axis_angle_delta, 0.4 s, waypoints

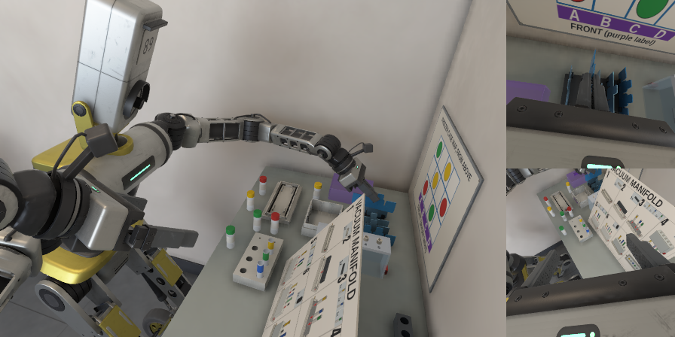R 334 -235 366, 35 72 -60, 92 -38 7, 110. L 662 353 100, 77 -5 -63, -7 -100 0, 1. Base. Camera 561 -523 658, -27 82 -51, 94 33 3

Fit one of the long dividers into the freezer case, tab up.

right position: 0.0 0.0 0.0
left position: -2.8 -1.5 1.9; rotation: 0.00 0.00 -1.00 17.5; gripper: 0.0
base: 0.0 0.0 0.0
